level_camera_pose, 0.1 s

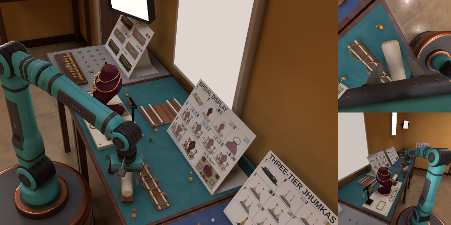R -93 1040 936, 0 100 0, -99 0 -12, 62. Camera 1125, 4 60 80, 100 -6 0
R477760484500600500401500488062

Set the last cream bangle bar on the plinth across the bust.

R477761484500600500401500488062
